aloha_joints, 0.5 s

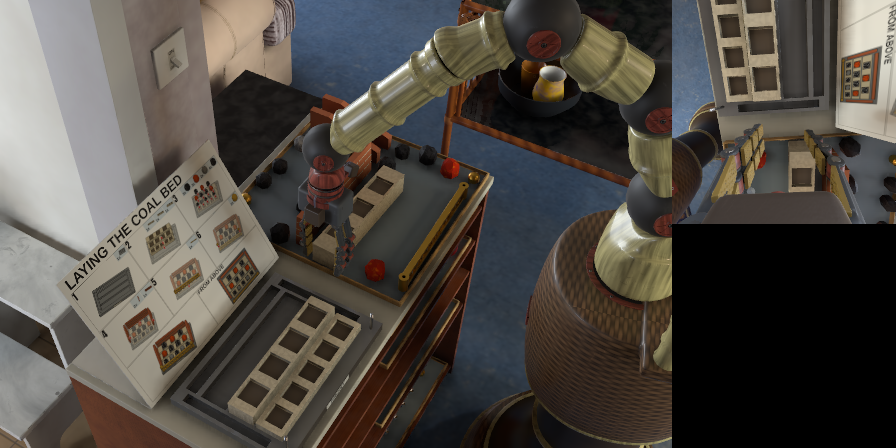R joints -10 19 30 88 0 42 -64, 609 102 115, 1 0 -100, 96 -27 1, 66. Torso joints 219. Base. Camera 297 1135 1369, 18 -65 -73, -96 -28 1
[-0.174, 0.327, 0.519, 1.543, -0.003, 0.739, -1.124, 0.50, 0.219, 0.000, 0.000, 0.000]

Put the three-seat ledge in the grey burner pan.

[0.029, 0.269, 0.523, 1.593, -0.006, 0.749, -1.307, 0.50, 0.219, 0.000, 0.000, 0.000]
